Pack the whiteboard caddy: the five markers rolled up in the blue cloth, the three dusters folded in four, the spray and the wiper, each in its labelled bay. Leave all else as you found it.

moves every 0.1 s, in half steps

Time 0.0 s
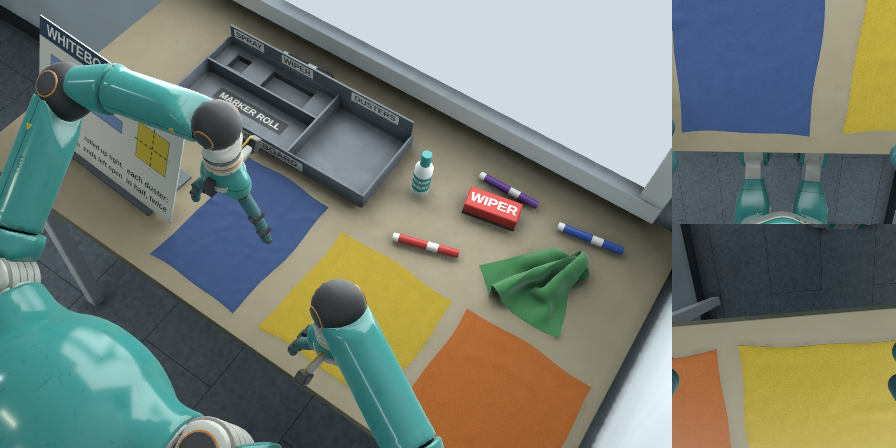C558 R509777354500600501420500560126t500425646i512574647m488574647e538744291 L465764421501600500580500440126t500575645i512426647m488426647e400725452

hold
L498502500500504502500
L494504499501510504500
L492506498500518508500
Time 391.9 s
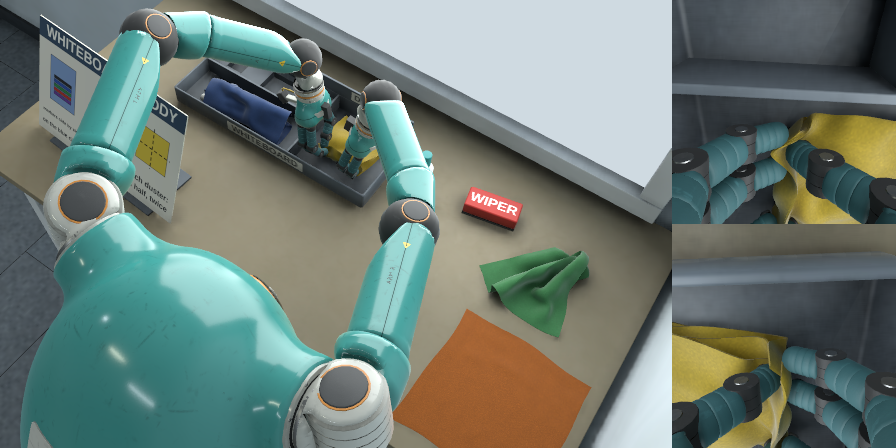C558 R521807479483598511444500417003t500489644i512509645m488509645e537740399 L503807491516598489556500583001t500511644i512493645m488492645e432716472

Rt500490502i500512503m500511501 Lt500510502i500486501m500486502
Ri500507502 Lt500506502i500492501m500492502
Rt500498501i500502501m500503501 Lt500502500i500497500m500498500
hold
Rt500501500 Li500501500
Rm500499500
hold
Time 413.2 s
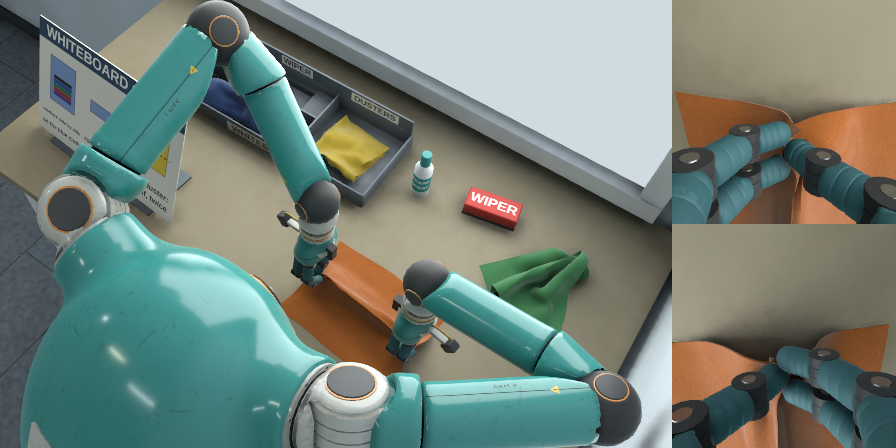C558 R543802376499600499435499424000t500494645i512504645m488506646e593727325 L501802413499600499565501576000t500509645i512496646m488497646e464692452

R508460510493494504500 L497460497495494505500
R506456510495494505500 L498456500492492506500
R504456507495494505500 L498456500492494506500
R503456505492494506500 L497456497492494506500
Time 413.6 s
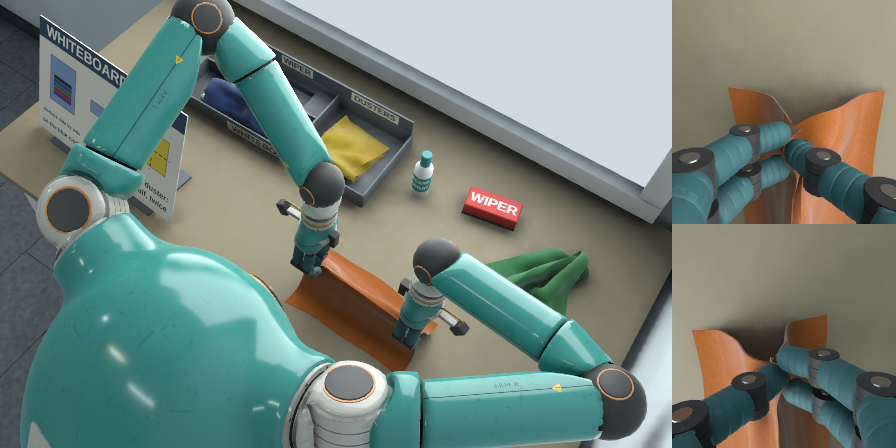C558 R544792378496600494438493422000t500494645i512504645m488506646e593722326 L501792413495600494562508578000t500509645i512496646m488497646e458689454

R503456503492496506500 L497456495492496506500e479482503
R500452500490498508500 L497452495490498508500
R497450495487498509500 L495450495489498510500
R494460492485500509500 L493462494487500509500
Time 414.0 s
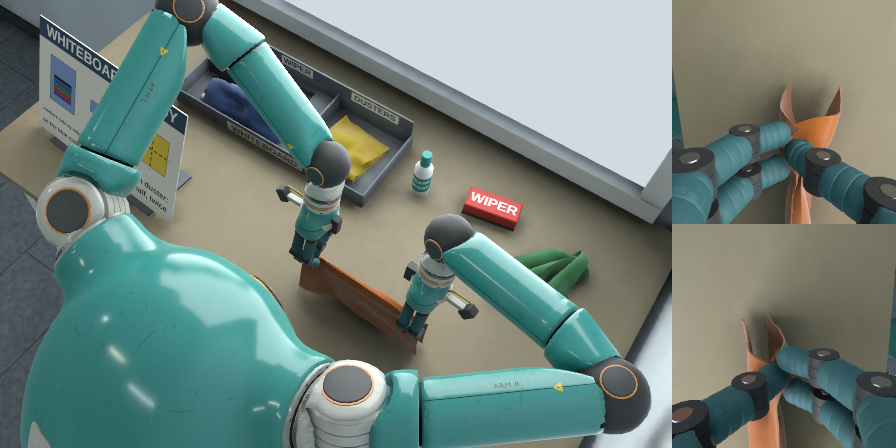C558 R544782378490599487441484421000t500494645i512504645m488506646e593718326 L500782411490599487559517579000t500509645i512496646m488497646e453686455

R493474488485500509500 L492476490487500509500
R488490483487500509500 L488490483489500510500
R483500477490500508500 L483500477489500510500
R483506475492500506500e499498498 L483506477492500506500
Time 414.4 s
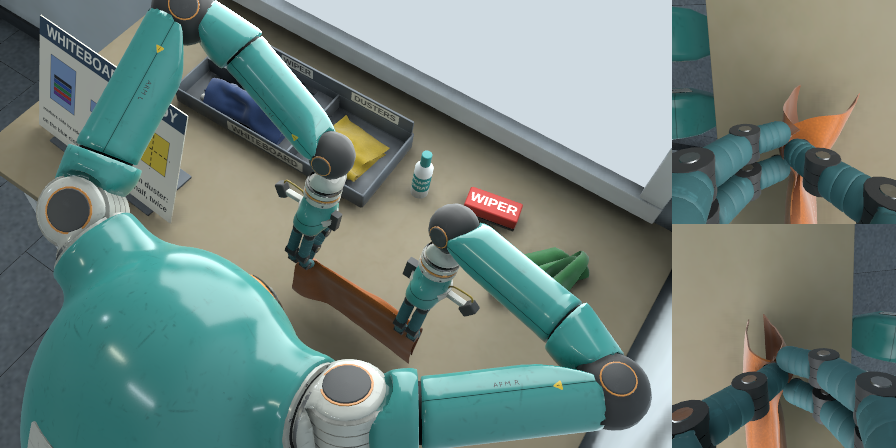C558 R541779374484596478442473423000t500494645i512504645m488507646e593717327 L497779408483596478558528577000t500509645i512496647m488497646e452688457

R486506480493500504500 L486506482495500505500
R492502490 L490504489
R497502495
hold
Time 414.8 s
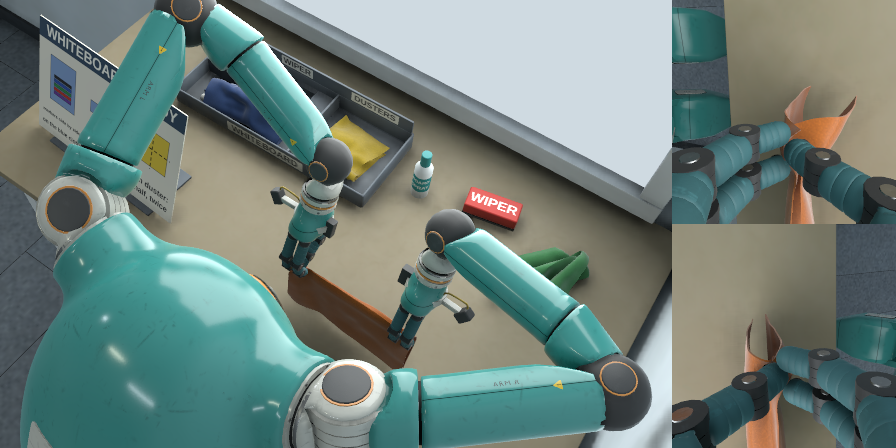C558 R539779371482595475443469424000t500494645i512504645m488507646e593717327 L495780405481595476557531576000t500509645i512496647m488497646e453688457

hold
hold
hold
hold
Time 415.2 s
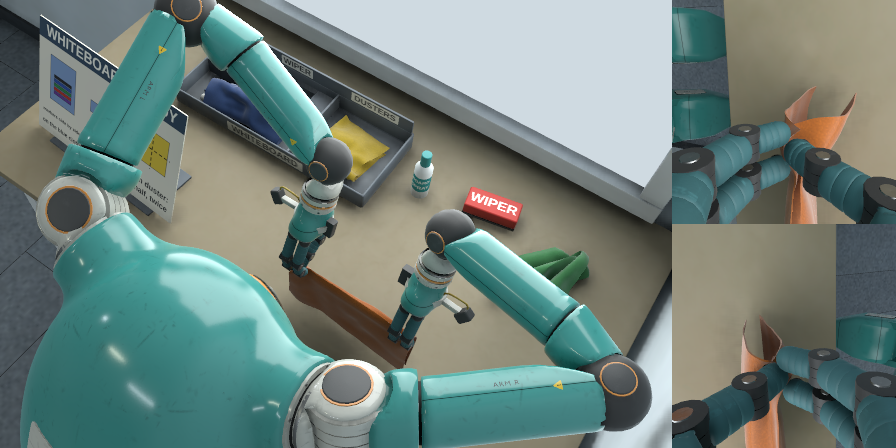C558 R539779371482595475443469424000t500494645i512504645m488507646e593717327 L495780405481595476557531576000t500509645i512496647m488497646e453688457

hold
hold
hold
hold
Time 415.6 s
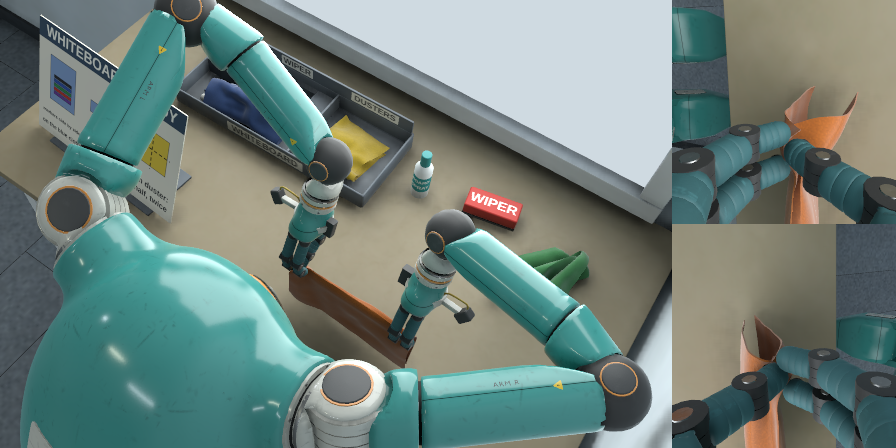C558 R539779371482595475443469424000t500494645i512504645m488507646e593717327 L495780405481595476557531576000t500509645i512496647m488497646e453688457

hold
hold
hold
hold
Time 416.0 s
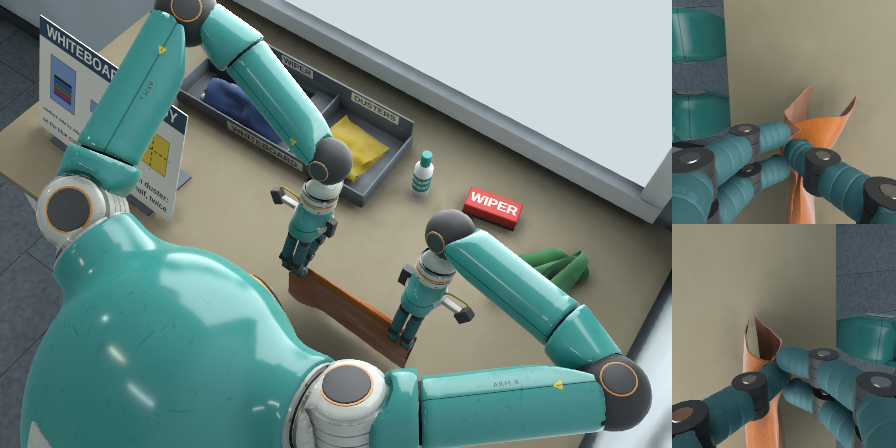C558 R539779371482595475443469424000t500494645i512504645m488507646e593717327 L495780405481595476557531576000t500509645i512496647m488497646e453688457

hold
hold
hold
hold
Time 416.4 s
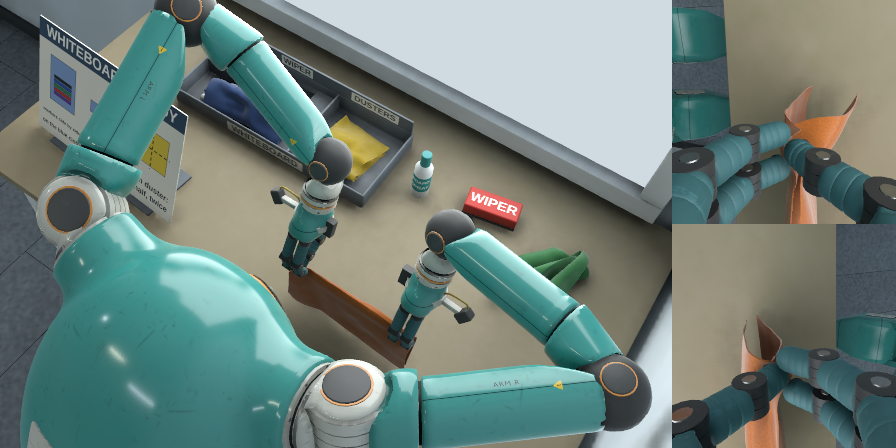C558 R539779371482595475443469424000t500494645i512504645m488507646e593717327 L495780405481595476557531576000t500509645i512496647m488497646e453688457

hold
hold
hold
hold
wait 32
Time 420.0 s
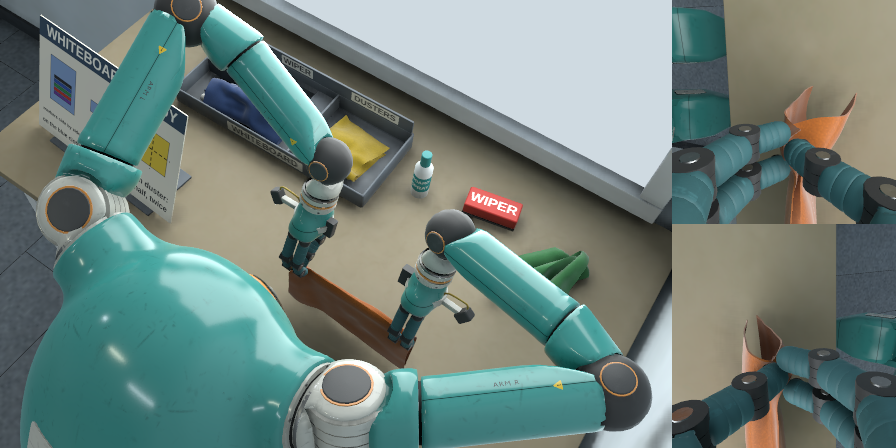C558 R539779371482595475443469424000t500494645i512504645m488507646e593717327 L495780405481595476557531576000t500509645i512496647m488497646e453688457

R499502498495500505500 L499500498493500504500
R497502495487500509500 L497500495487500509500
R497504495480500514500 L497504495480500514500
R499506498477500517500 L497506497475500517500
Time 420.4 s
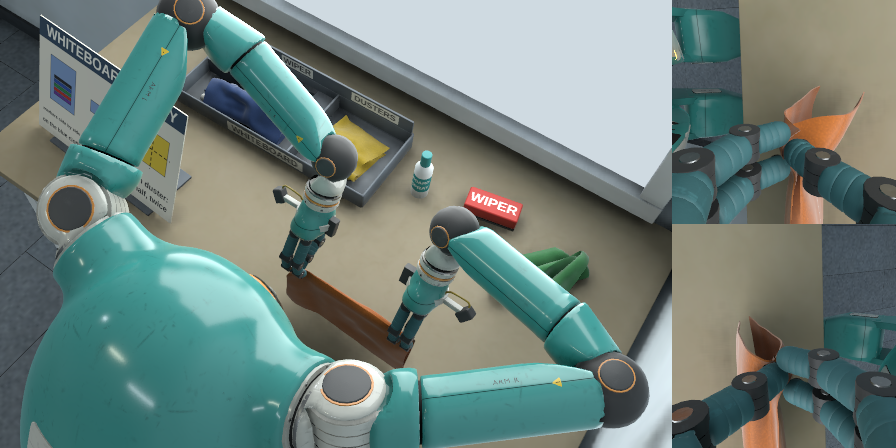C558 R538780370476591467445459427000t500494645i512504645m488507646e593719329 L494780404475591467555541573000t500509645i512496647m488497646e453693459

R498510500475500519500 L498508500475500519500
R500512500477500517500 L501510502477500517500
R505518505482500514500 L505518505482500514500
R510524511485500511500 L508524510487500511500
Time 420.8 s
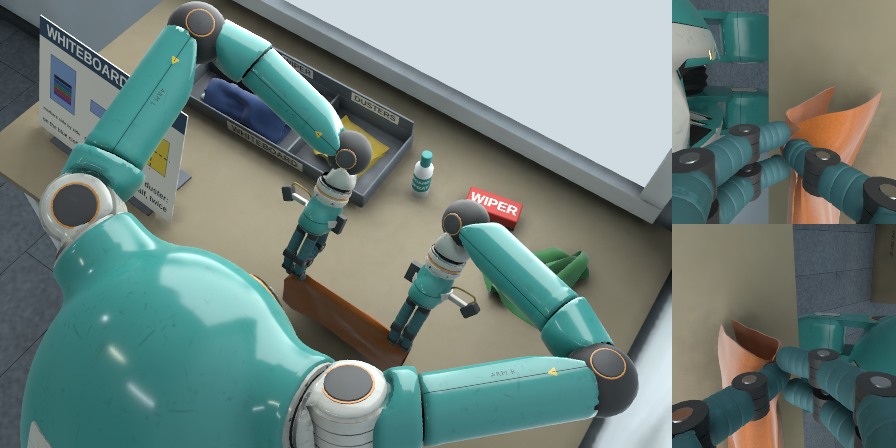C558 R538782370464581453452441435000t500494645i512504645m488507646e593725334 L494782404465581453548559564000t500509645i512495647m488497646e455703462

R511522513490500506500 L511524515490500508500
R513520515493500502500 L512520517495500505500i500520489
R514516518 L514516518
R515514522e499502514 L516514520500500500500
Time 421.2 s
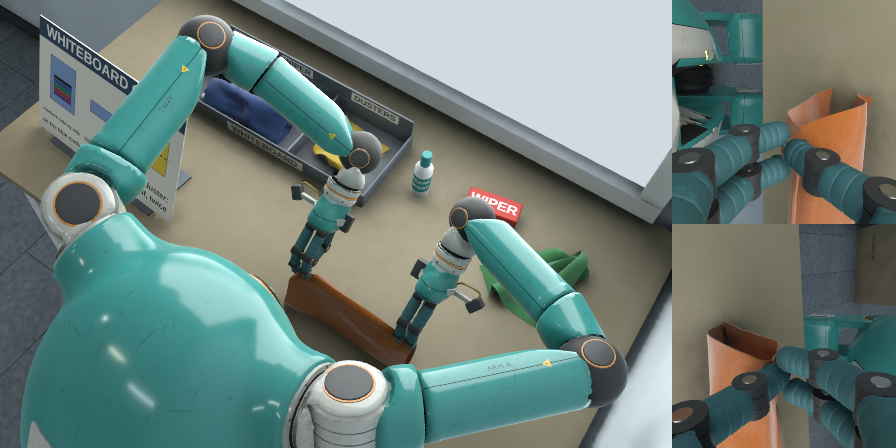C558 R541786374462576448454436439000t500494645i512504645m488507646e592729338 L497787408461577449546564561000t500508645i512495647m488497646e457710463

R519512525e495500519 L519512525
R520510526500500500500 L520510528
R517506523 L517506523
R513506515 L513506515
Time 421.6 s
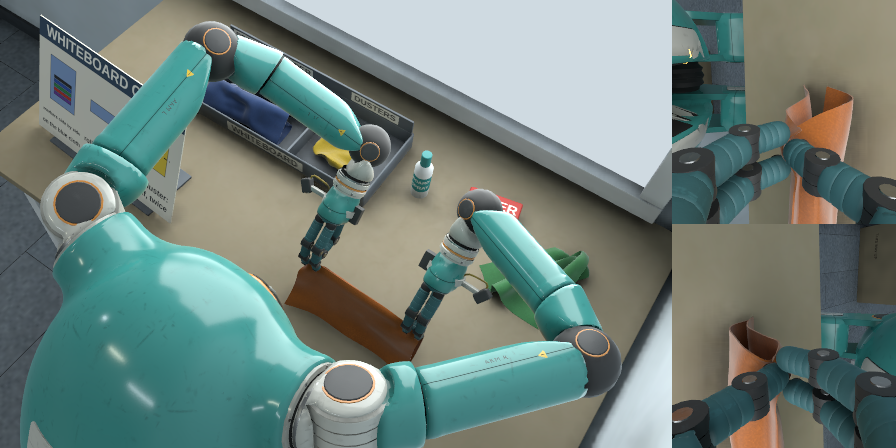C558 R545789379461576448454435439000t500494645i512504645m488507646e591729342 L501789413461576449546564561000t500508645i512495647m488497646e459712462

R508500510 L508500510
hold
hold
hold
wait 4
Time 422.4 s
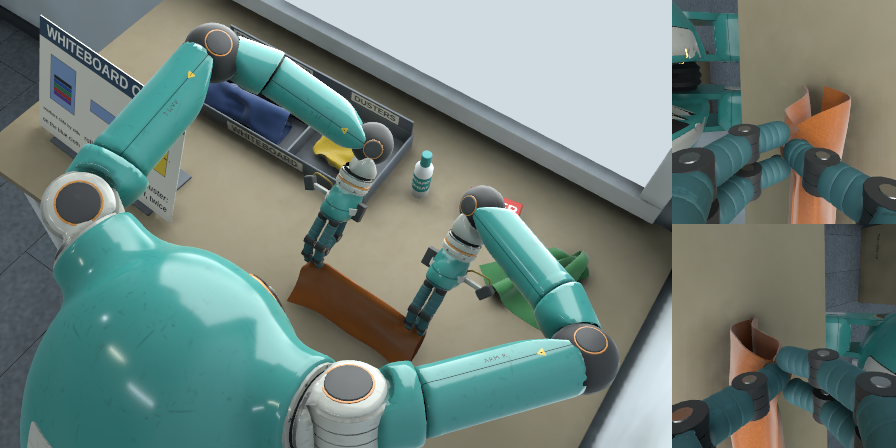C558 R546789381462577448454436439000t500494645i512504645m488507646e591730342 L502789414461577449546564561000t500508645i512495647m488497646e459713462

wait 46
L500502502
R505506505 L505506505
R509510513 L509510513
R514516518 L514516520
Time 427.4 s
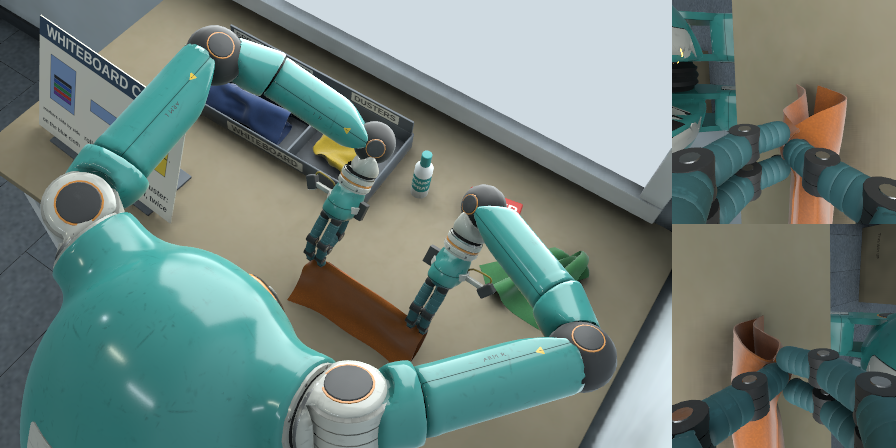C558 R547790382461576448454436439000t500494645i512504645m488507646e590730343 L503790416461577449546564561000t500508645i512495647m488497646e460714462

R519520523 L517520523
R519522525 L519522523
R519522525 L519522525
R517522523 L517522523
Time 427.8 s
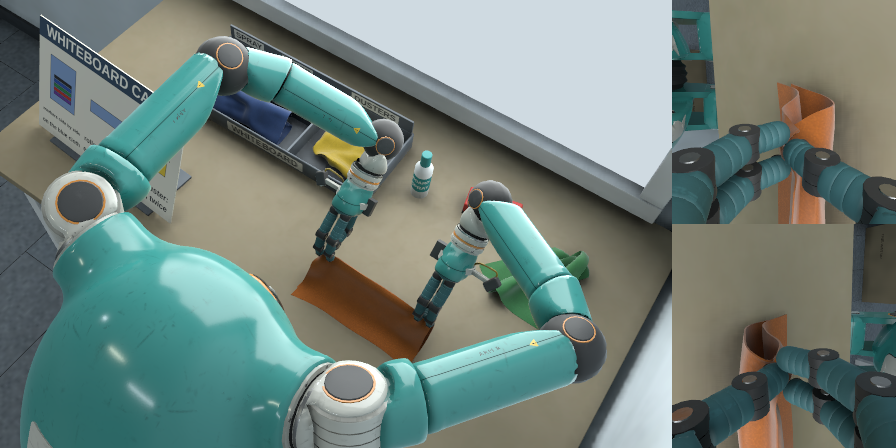C558 R552795388461576448454435439000t500494645i512504645m488507646e589734348 L507795421461577449546564561000t500508645i512495647m488497646e463718461

R516522520 L515522522
R516522520 L516524520
R516522520 L516524520
R514522518 L514522520
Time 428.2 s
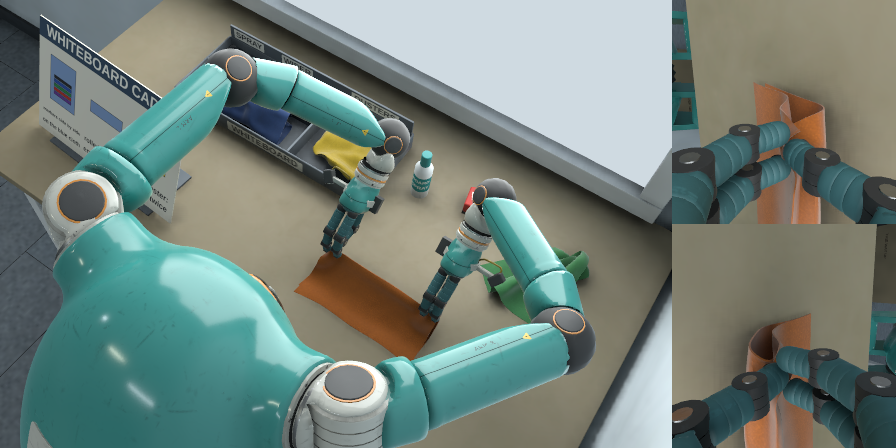C558 R555800392461576448454435439000t500494645i512504645m488507646e587737352 L510800426461577449546564561000t500508645i512495647m488497646e465723459

R513522515 L514522518
R512524517e491506518 L512524517
R512524517 L513524515
R512522517 L513524515
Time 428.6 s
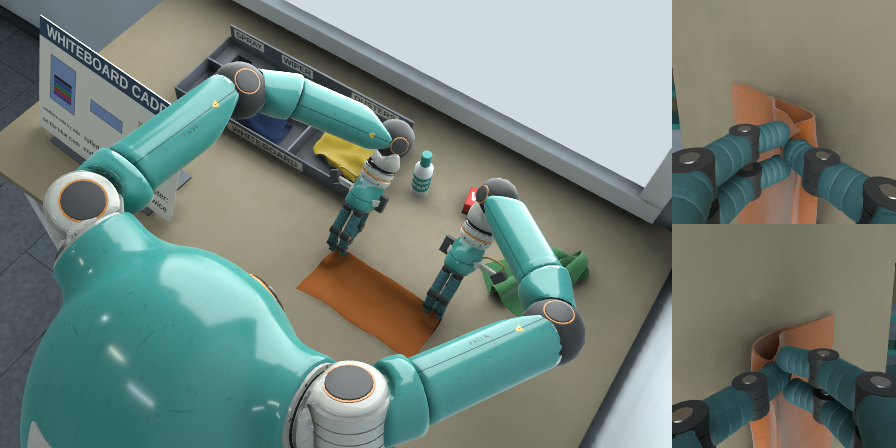C558 R558805396461576448454435439000t500494645i512504645m488507646e585739356 L513805430461577449546564561000t500508645i512495647m488497646e468728457

R511522513 L511522513
R508520510 L508518510
R507514506 L504514507
R503506503 L503508505
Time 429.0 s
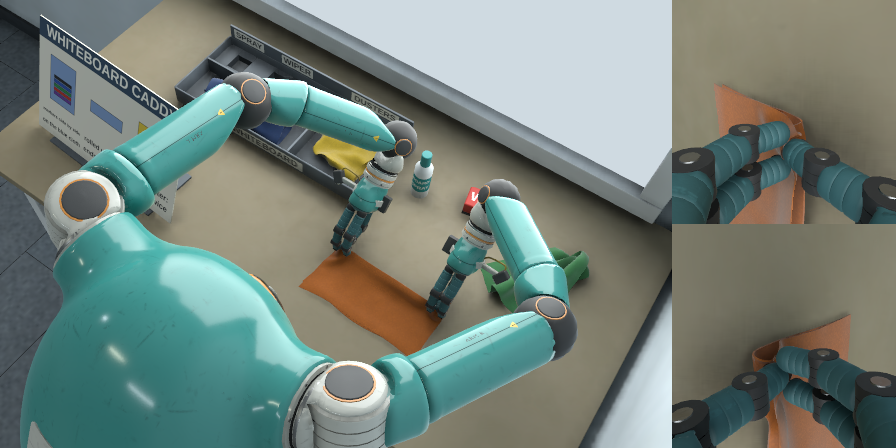C558 R559809398461576448454435439000t500494645i512504645m488507646e583741358 L515809432461577449546564561000t500508645i512495647m488497646e470732455

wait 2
R500500500
Rt500524486 Li500519489m500518490
R502498500t500516490i500490494m500487493 L500498502t500483490i500513492m500511493
R501496502t500501497i500502499m500499498 L501496502t500497497i500499497m500497498
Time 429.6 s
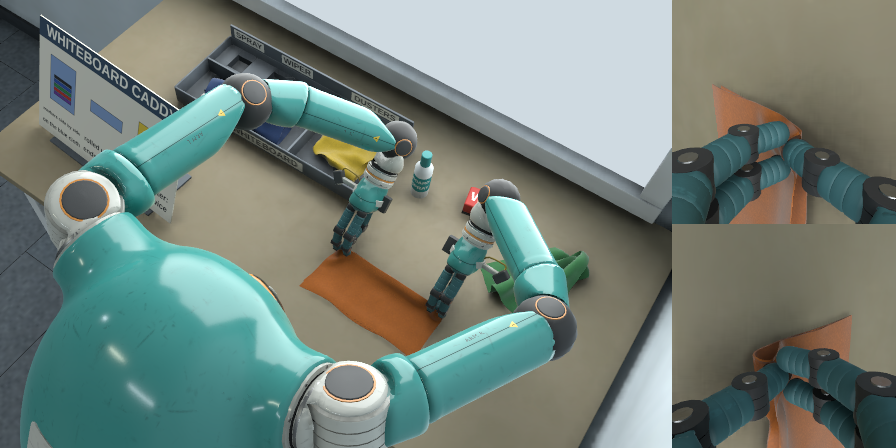C558 R560809398461577448454436439000t500494645i512504645m488507646e583742359 L515809432461577449546564561000t500508645i512495646m488497646e471732454

Rt500490500i500511501m500508500 Lt500508501i500490500m500488501
Rt500488502i500513502m500510501 Lt500510501i500489500m500487501
Rt500489502i500511502 Lt500510502i500490502m500489502
Rt500496501i500505501 Lt500504501i500496501m500495501
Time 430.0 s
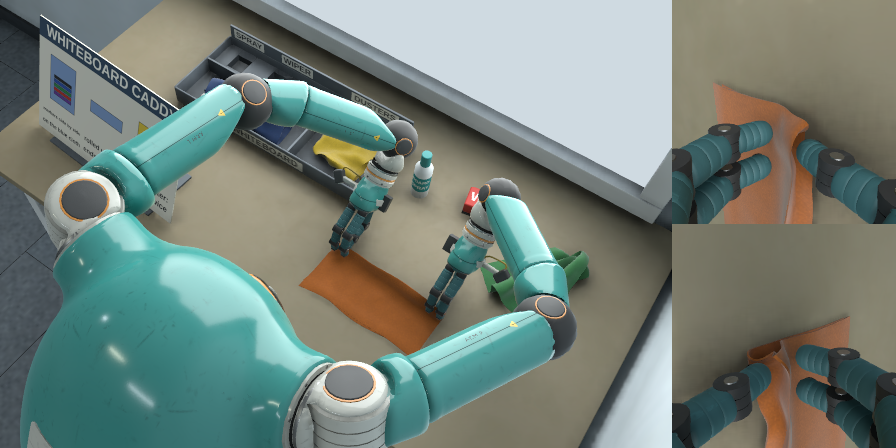C558 R560808398461577448454436439016t500483645i512516647m488516647e583741359 L515808432461577449546564561016t500517646i512484647m488484646e471732454

Ri500501500m500501500 Lt500501500m500499500
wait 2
R503500505 L503500505
R506500508 L506498510
R509498513 L509498513
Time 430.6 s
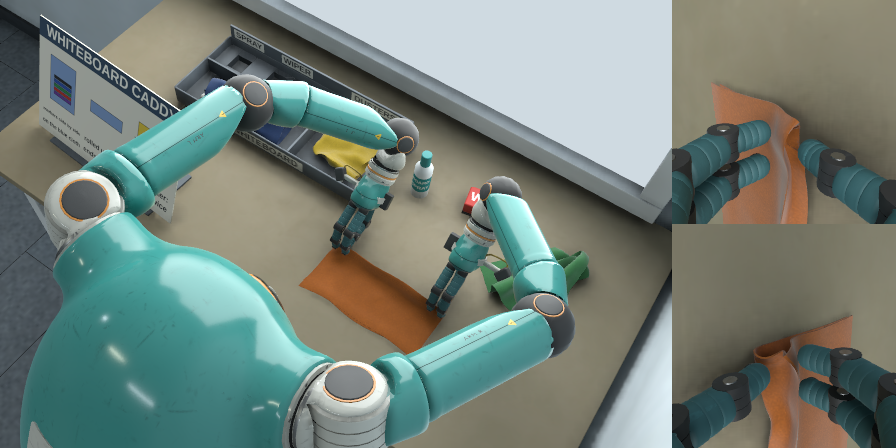C558 R561808400461576448454436439017t500483646i512516646m488516647e583741360 L516808434461577449546564561016t500517645i512484647m488484646e471733454

R511498515 L511498513
R509496513505500497500 L510496511503502495500
R506490508510500492500 L507490506509504490500
R506476501515500487500 L504476501514506485500
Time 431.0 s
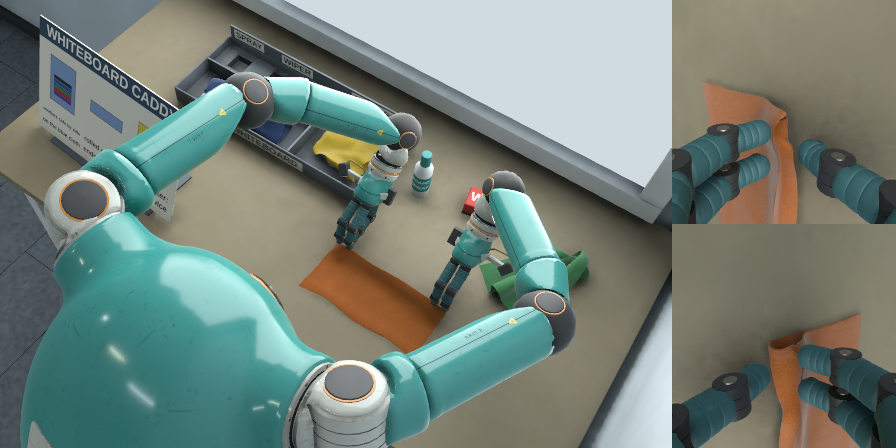C558 R562807402464580452452441436017t500483646i512516646m488516647e583740360 L518807436464581453550559563016t500517645i512484647m488484646e472731454

R504468499520500486500 L504468499515508481500e481438520
R503468497517500488500 L505468497513508482500
R503474497513500491500 L503476497509506488500
R502486499 L500486498505502495500
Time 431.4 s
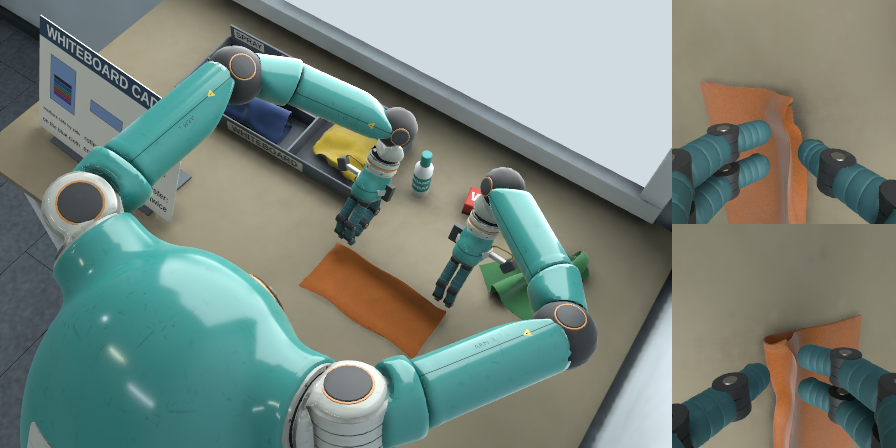C558 R563800402472588462447453429017t500483646i512516646m488516647e587734353 L519801435472588462560547565016t500517645i512484647m488484646e468720457

R500496500
R500500500500500500500 L500500500500500500500
hold
Rt500496500i500504500m500504500 Lt500504500i500496500m500495500
R502496499502500499500t500491500i500509500m500509500 L503496495501506496500t500512500i500488500m500488500
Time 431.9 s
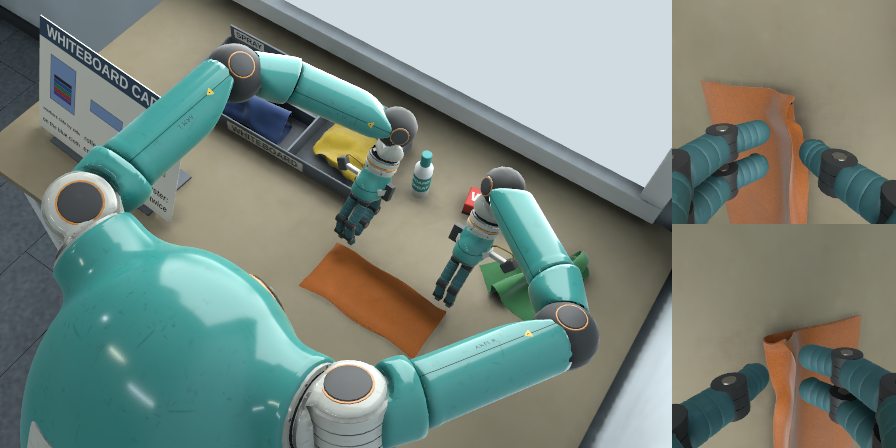C558 R563800402472588463447453429020t500481646i512518646m488518647e587734352 L519800435472588463560547565021t500520645i512482647m488482646e467719457

R505494497503500497500i500508500 L507490489502514492500
R505490495505500495500e507482487 L511484482503522488500
R506488493507500496500 L514480479501526486500
R510486494508500494500 L514480477501530486500
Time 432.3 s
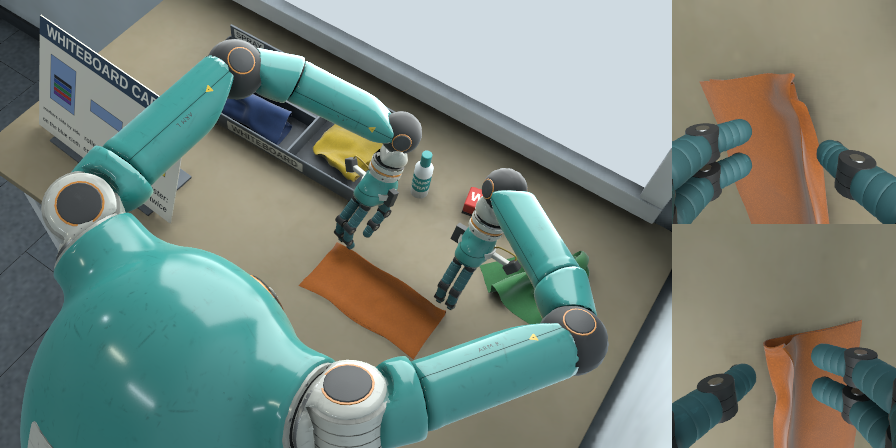C558 R565798401475591467445458427034t500474646i512525647m488525647e589731349 L521797431474591469574539554040t500529645i512472647m488472646e468716457

R510486494510500494500 L514480477504530484500
R508488492510500494500 L512482476504530484500
R508486492508500494500 L512482476504530484500
R510486494508500494500 L512486476502530484500
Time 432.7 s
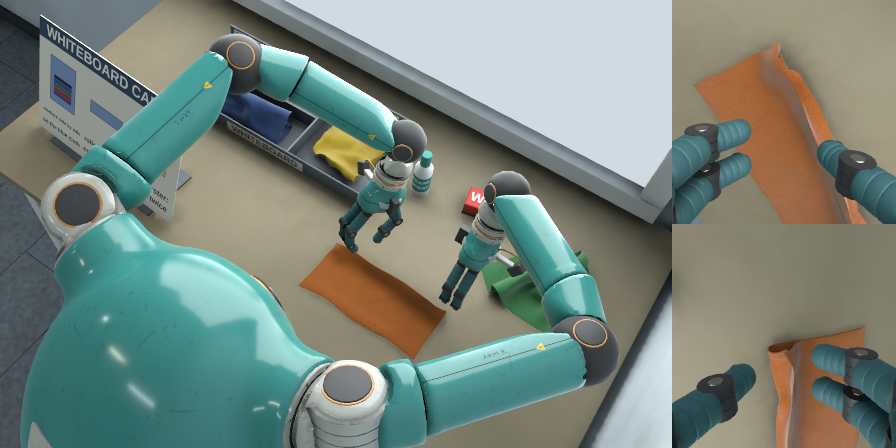C558 R567795399480594473443466425034t500474646i512525647m488525647e590728344 L525793426479595478589528536040t500529645i512472647m488472646e469711455

R512486495508500494500 L510488478502530484500
R510486494508500494500 L510488478504528484500
R510486494510500494500 L510490478504528484500
R510488494510500494500 L508494477501530486500
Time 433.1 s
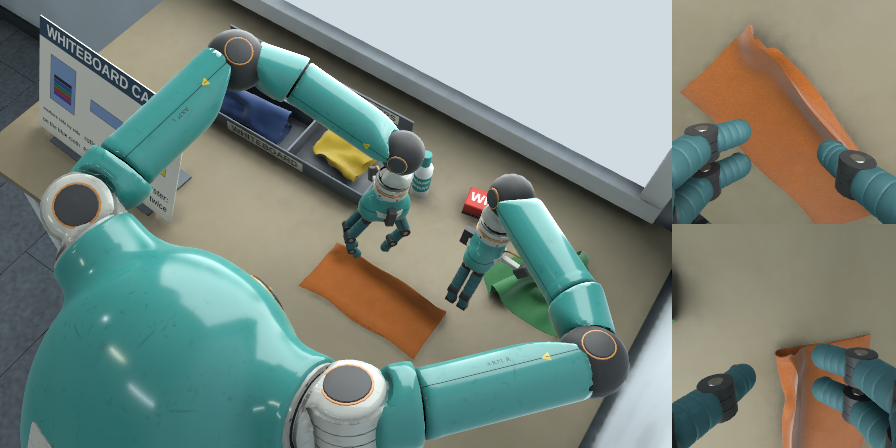C558 R569792398485597480442475423034t500474646i512525647m488525647e592725340 L527791421486598484598516515040t500529645i512472647m488472646e469708454

R510488492508500494500 L507496479503530486500
R510488492508500494500 L507498479503532488500
R510486494508500494500 L507500479502532490500e509492490
R510486494507500496500 L507500479504532493500e512490486
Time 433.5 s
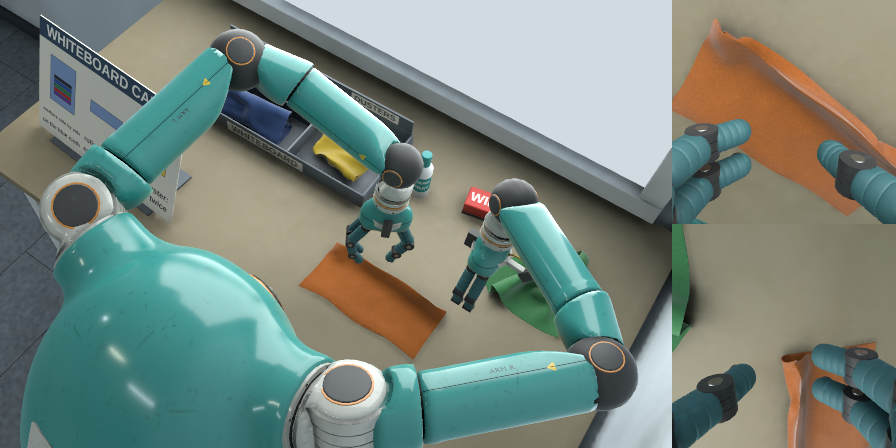C558 R571789397490598485441482421034t500474646i512525647m488525647e592722335 L529790417491599489599508491040t500529645i512472647m488472646e470707453

R510486494510500494500 L507500479506532493500
R512488493510500494500 L505502481504532493500
R512486493508500494500 L505498481504532493500
R512488495508500494500 L505500481504532493500
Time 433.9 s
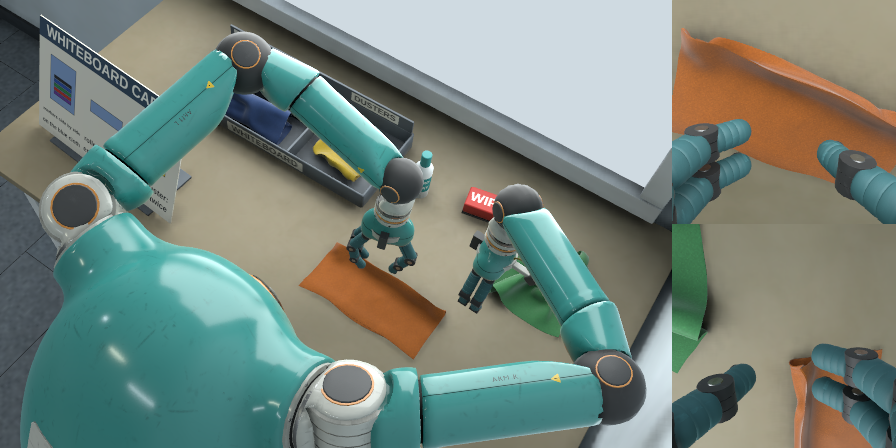C558 R574786395494600492440490420034t500474646i512525647m488525647e593720329 L530790412494600495594504467040t500529645i512472647m488472646e473706450

R512488495508500494500 L505500481504534493500
R512488493508500494500 L502500482504532493500
R512486495508500494500 L502500482504532493500
R509490496507500496500 L504500484503526495500
